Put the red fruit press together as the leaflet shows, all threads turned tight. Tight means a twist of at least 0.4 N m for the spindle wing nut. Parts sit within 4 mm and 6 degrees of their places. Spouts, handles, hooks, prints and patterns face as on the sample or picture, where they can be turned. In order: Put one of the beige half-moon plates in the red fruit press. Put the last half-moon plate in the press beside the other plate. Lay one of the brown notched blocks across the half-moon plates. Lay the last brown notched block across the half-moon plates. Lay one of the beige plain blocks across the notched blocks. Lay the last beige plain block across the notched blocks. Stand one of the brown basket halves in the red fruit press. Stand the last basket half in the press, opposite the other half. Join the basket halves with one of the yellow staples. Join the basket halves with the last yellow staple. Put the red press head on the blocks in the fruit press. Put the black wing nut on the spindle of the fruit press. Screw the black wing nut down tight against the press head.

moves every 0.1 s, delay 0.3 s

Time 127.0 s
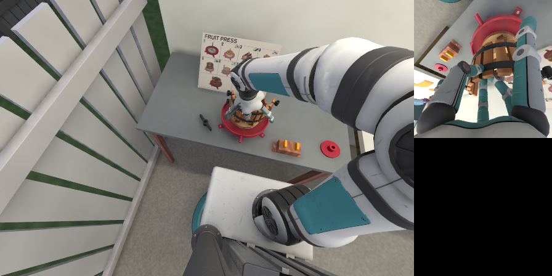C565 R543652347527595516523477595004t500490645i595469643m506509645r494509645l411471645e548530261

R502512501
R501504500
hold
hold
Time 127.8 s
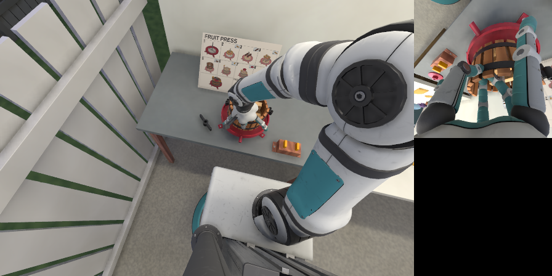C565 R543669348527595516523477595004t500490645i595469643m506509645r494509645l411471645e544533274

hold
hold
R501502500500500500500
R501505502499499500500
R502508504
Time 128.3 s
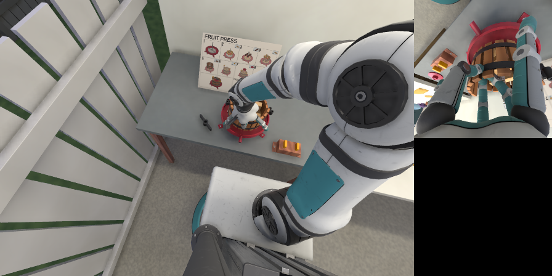C565 R544669348527595516523477595004t500490645i595469643m506509645r494508645l411471645e544533274

R502509505499500500500
R502511505
R502512504
R502511503
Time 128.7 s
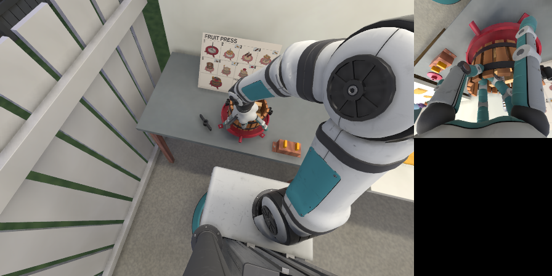C565 R544671349527595515522478595004t500490645i595469643m506509645r494508645l411471645e544534277

R501509503
R501507501
R501505500
hold
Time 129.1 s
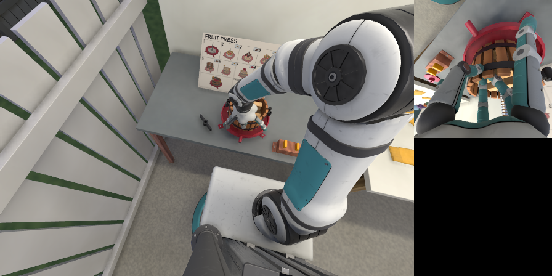C565 R545676351527595514522479595004t500490645i595469643m506509645r494508645l411471645e543536283

hold
hold
hold
R501502499t500521485i504499498m491483488r509482486
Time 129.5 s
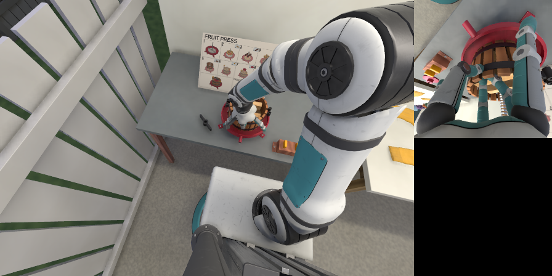C565 R545678352527595515522479595004t500490645i595469643m506509645r494508645l411471645e542537285

Rt500508496i501500499m497494497r503493496
Rt500499500i499500500m500501500r499500500
Ri499500501
Rt500499499m500500499r500500499
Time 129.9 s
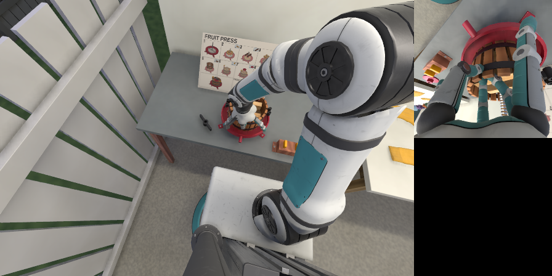C565 R545678352527595515522479595004t500490645i595469643m506509645r494508645l411471645e542537285

Rm500500499r500499499
Rt500497500i502499499m502502499r498501499l496499498
Rt500493501i508498495m504504500r496504500l490497494
Rt500492501i508497494r495505500l484495491
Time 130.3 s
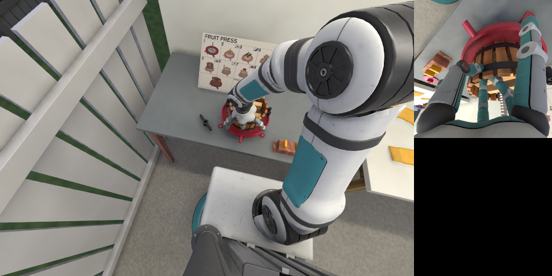C565 R545678352527595515522479595010t500488646i596469643m507511646r493511646l411471645e542537285

Rt500495501i512496491m503503501l485495490
R500499499r498502501l487496491
R500494499i507498494m501501501l495498495
R501489499i504499497r500500501l494498495
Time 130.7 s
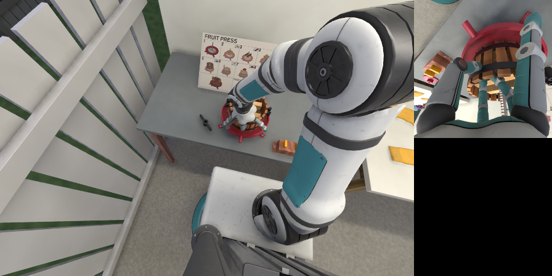C565 R545678352527595515522479595019t500482646i600467640m510514645r490514646l402468640e542537285

R501483499i504499497l494498494
R502479498500499500500t500499500m501502500r499501500l495498495
R507484496499494501500t500498500i504499496m502502500r499502500
R515492494497489503500i504499496l496499496
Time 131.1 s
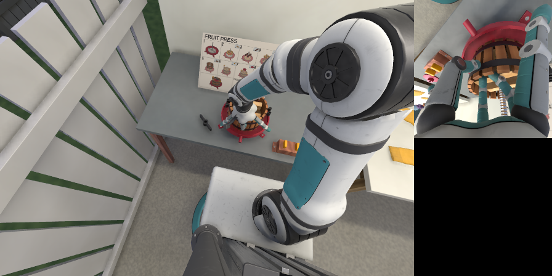C565 R545675352527595515522479595024t500480647i606465635m511516646r488516647l392465634e543536283

R523496492496483503500m501501500
R530496489496478503500
R534497487495476502500
R537499486495475500500
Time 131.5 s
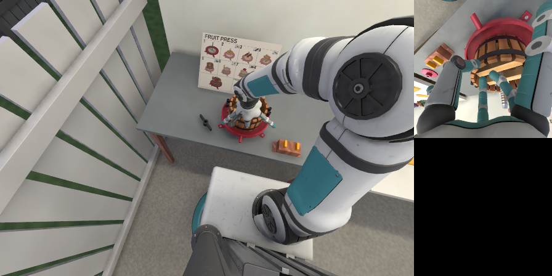C565 R548668351523596515514481597028t500478647i610464631m513517647r487517647l391464632e546533275

R538500485496475499500
R539500485496475499500
R540501485496474499500
R540503485496474498500
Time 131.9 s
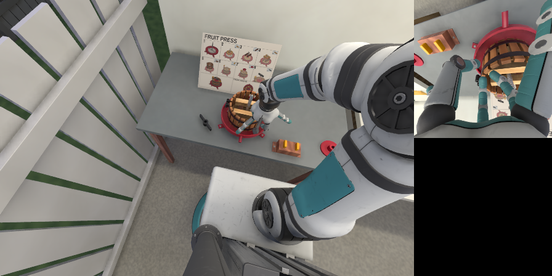C565 R562667346515598515480488597028t500478647i613464629m513518646r487518647l390465632e551531268

R540504485496474498500
R540509485495473499500
R539516485494473499500
R539523486493474500500
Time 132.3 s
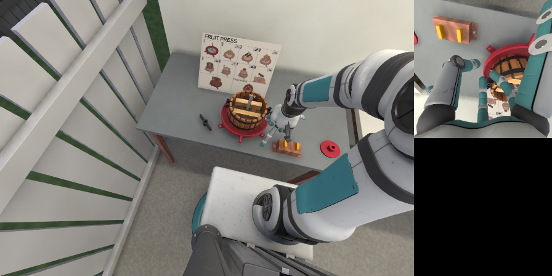C565 R579667339510598514444494583028t500478647i613464629m513518646r487518647l390465632e555531265

R538528487492474501500
R535531488493476501500
R530530489494479501500
R522525492496485501500
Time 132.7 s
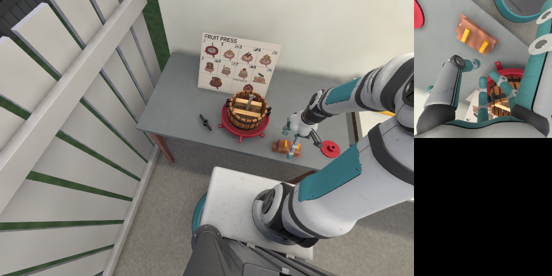C565 R596673333505599509416499555028t500478647i613464629m513518646r487518647l390465632e562533272

R513519495498491501500
R505511496499495500500
R501504498
R500501499
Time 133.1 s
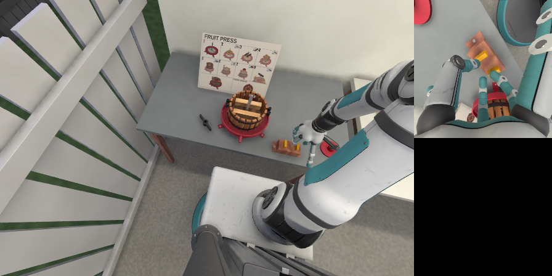C565 R609686328501600501404500527028t500478647i613464629m513518646r487518647l390465632e575539283

hold
hold
hold
hold
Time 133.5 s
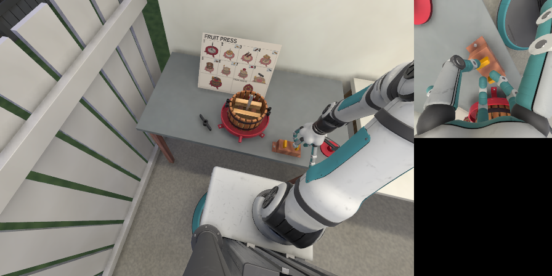C565 R610688327500600500403500522028t500478647i613464629m513518646r487518647l390465632e577541285

R499501500
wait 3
R500505499
R501511499
R501515500
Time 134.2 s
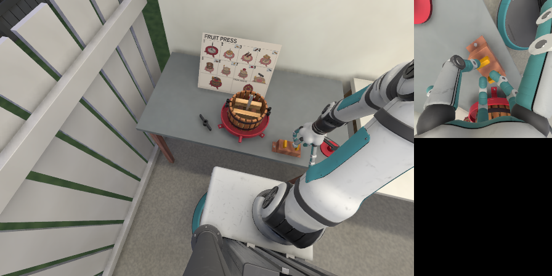C565 R610689327501600500403501522028t500478647i613464629m513518646r487518647l390465632e577541285

R500515499
R500512499
R500508499
R500504499
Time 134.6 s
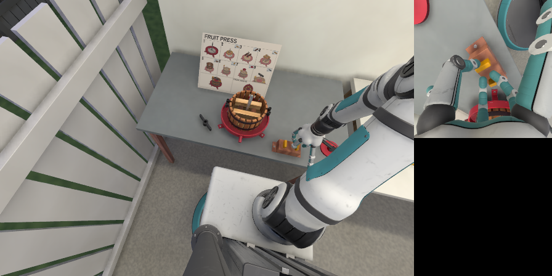C565 R610692328501600500403501522028t500478647i613464629m513518646r487518647l390465632e579543287

hold
hold
R500501499t500504500m498498500r502497500l497499497
Rt500505500m497496500r503496500
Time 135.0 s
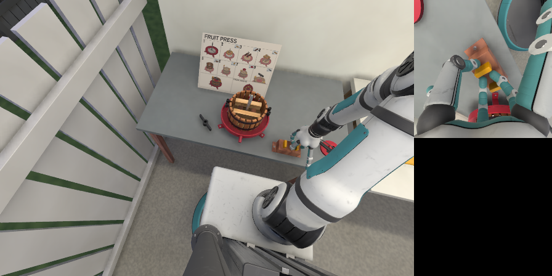C565 R610696328501600500403501522028t500478647i613464629m513518646r487518647l390465632e581545290

Rt500505500r503496500
Rt500506500m497496500r503495500
Rt500505500m497496500r503495500
Rt500506500m497496500r503495500
Rt500506500m497496500r504495500
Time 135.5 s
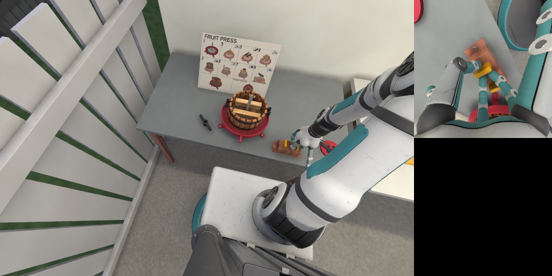C565 R610696327501600500403501522021t500482647i613464629m511515647r489515647l390465632e581545290

Rt500502499m499499499r502498499
Rt500513491i497501503m493490493r508489492l499499499
Rt500524482i495502505m488482485r513481484l501500501
Rt500531475i494502505m484477480r516476478l504501504
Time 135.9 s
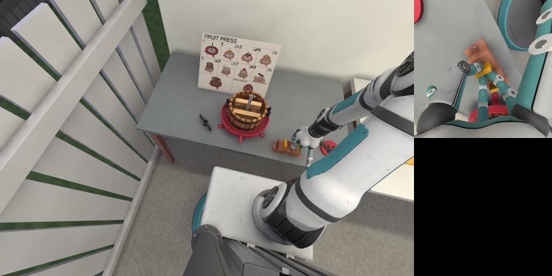C565 R610696327501600500403501522012t500487648i613464629m508512647r492511648l390465632e581545290

Rt500529476i494502505m486478481l507502505
R500499499t500529477i494502505l507502506
R500496499i494502505m486478482r514476480l506502505
R500492499i494502504l506502504
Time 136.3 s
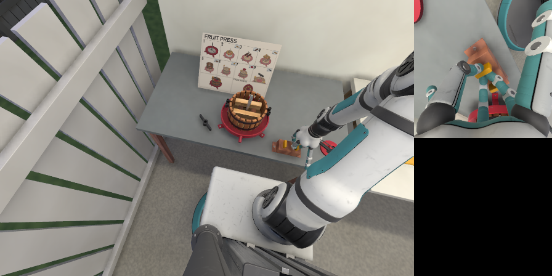C565 R610696327501600500403501522008t500489646i609465633m506510645r494510646l391465633e581545290

R500487499i494502504l504502503
R500481499i495501503m487478482l501501501
R500478499i494502503
R500478500
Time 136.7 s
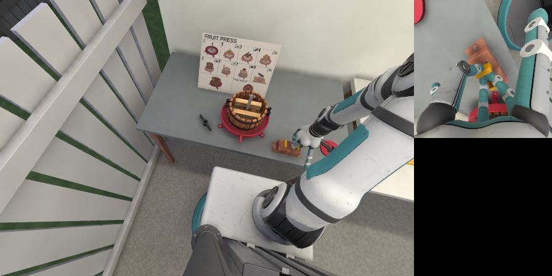C565 R610694327501600500403501522007t500489646i602467639m506510645r494510646l399467639e580544288

R500480500i495501502m487477482r513475479
R500487500i495501502
R500495499
hold
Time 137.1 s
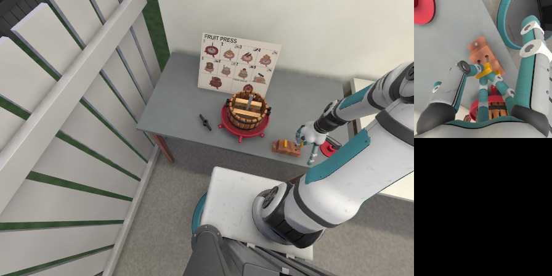C565 R610685327501600500403501522007t500489646i594470643m506510645r494510646l401468641e575539282

hold
R494497506501500499500
R487491514502500499500
R480486521504500498500
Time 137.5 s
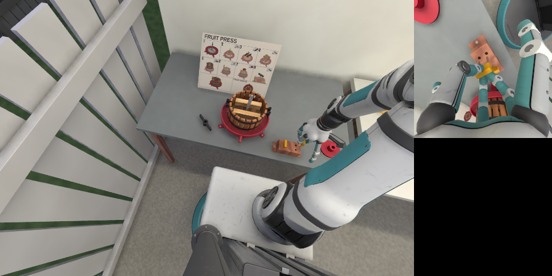C565 R610681327501600500403501522007t500489646i590470644m506510645r494510646l400468640e573538280

R474482527505500498500
R470480531505500499500m488477482r512474479
R470479534504500499500
R470478535502500500500
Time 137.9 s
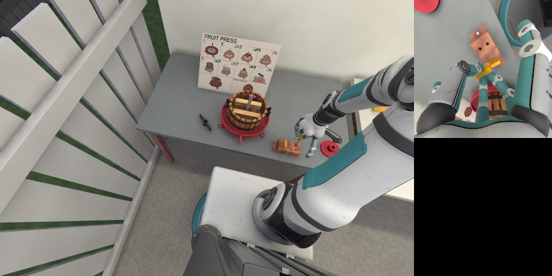C565 R605677333503600503403502523007t500489646i590471644m506510645r494510646l400468640e569536279

R469478534
R470478534498500502500
R471480533496500503500
R475487528495500503500m489477482
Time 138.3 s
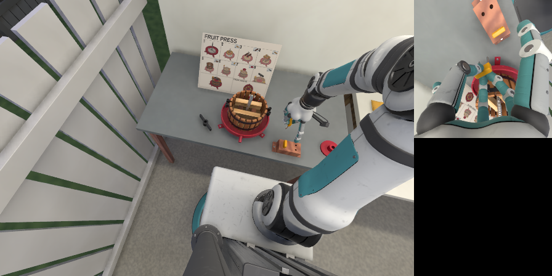C565 R592667349505600508403503523007t500489646i590471644m506510645r494510646l400468640e562534277

R481494521496500502500
R489500512498499501500
R496504505499499501500
R499503501
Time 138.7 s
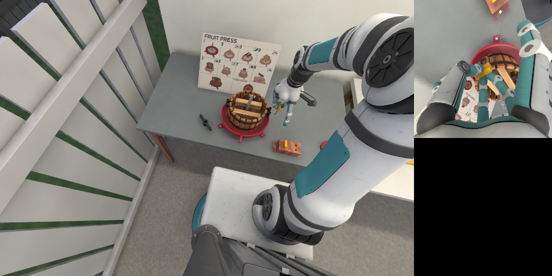C565 R579659363502600503403501523007t500489646i590471644m506510645r494510646l400468640e559536283

Rm490476482r511473478
R501501499
hold
hold
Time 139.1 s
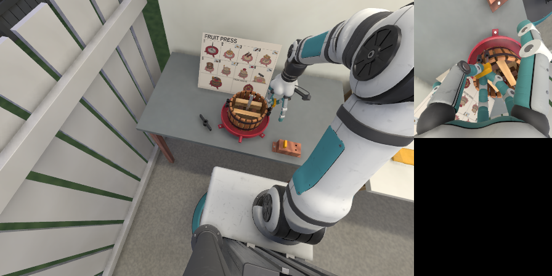C565 R576659367501600500402501522007t500489646i590471644m506510645r494510646l400468640e558538286

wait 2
R501500498
hold
Rm491477483r510473479
R501501499
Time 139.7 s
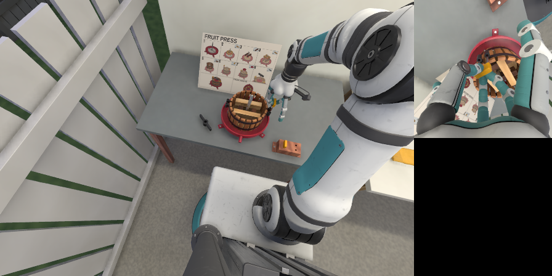C565 R576660367501600500402501522007t500489646i590471644m506510645r494509646l400468640e558538287

hold
R501501499500502500500
R502503498500504500500
R502504498500504500500
R501504499
R500504500
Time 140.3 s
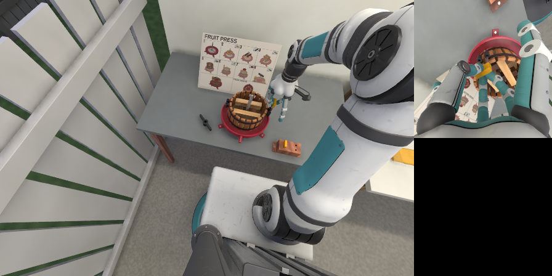C565 R576660367501600500403501523007t500489646i590471644m506510645r494509646l400468640e558538287

R499504500
R499504499
R500504498
R501503498
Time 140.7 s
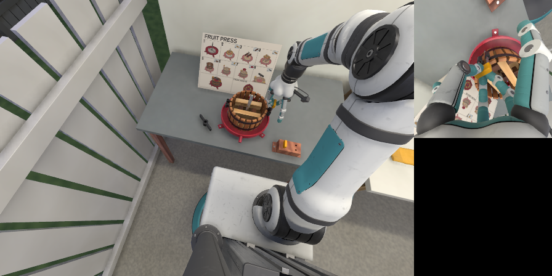C565 R576661367501600500404501527007t500489646i590471644m506510645r494509646l400468640e559538288

Rm492477484r509473479
hold
hold
R501504499
